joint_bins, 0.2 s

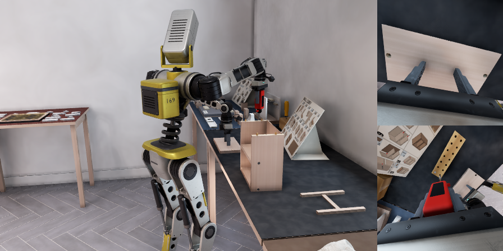R joints 104 1 -112 41 -64 86 115, 583 -53 1069, 1 0 -100, -98 -20 -1, 42. L joints 70 22 -98 88 71 -73 35, 434 61 828, 2 -2 -100, -56 -83 0, 70. Torso joints 465. Base. Camera -920 -1290 1432, 60 76 -25, 78 -63 -3

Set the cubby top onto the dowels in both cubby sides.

128 128 128 128 128 128 128 74 127 136 126 144 123 127 137 163 128 128 128 128
